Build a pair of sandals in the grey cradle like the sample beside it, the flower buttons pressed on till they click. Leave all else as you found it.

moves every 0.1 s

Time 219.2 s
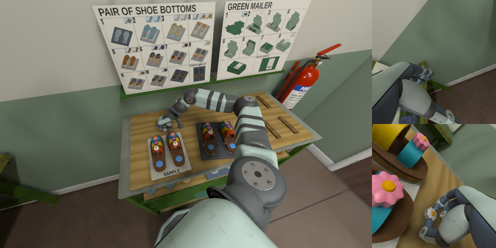C549 R471644358499600501400499501008t515524590i515553592m505537556r491535550e559584339 L370592244501600500566499425081t513510603i518411604m503411605r489410602e443512226 E459549

R516474500i500497499m499500500
R533474500500502500500m500500501r500499501
R547477500500503500500
R556481500500503500500m500500501r500500501
R557483498500503500500
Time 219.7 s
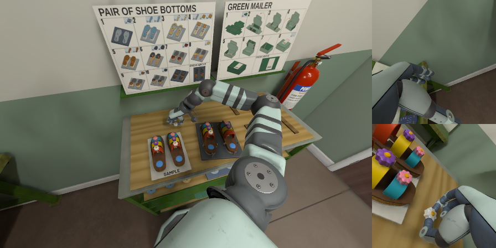C549 R490632359499600501400499504008t515524590i515553592m505537556r491535550e576579332 L370592244501600500566499425081t513510603i518411604m503411605r489410602e443512226 E459549

R557484496500503500500
R557485493500503500500
R556485489500504500500
R556485485500504500500e534496460
R555485482500503500500e531496458
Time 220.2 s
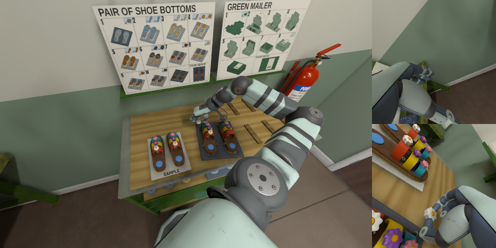C549 R520624355498600502401498511008t515524590i515553592m505537557r491535550e597577314 L370592244501600500566499425081t513510603i518411604m503411605r489410602e442512226 E459549

R555486480499503500500e528494456
R554486479499503499500e523496457
R552487479500503499500
R549492479500503500500i501496498e516492456
R543498482e511487461
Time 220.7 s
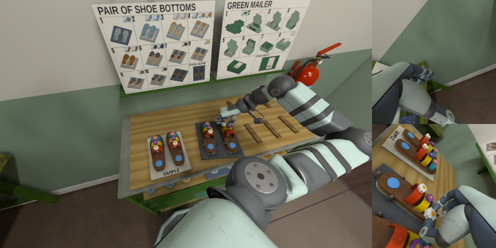C549 R545617347499600502401498516008t515524590i515553592m505537557r491535550e609573290 L369591244501600500566499425081t513510603i518411604m503411605r489410602e442512226 E459549

R527508488e507494476
R510514495e502502492
R501511499t500502500i500497499e502502498
R500504499
hold
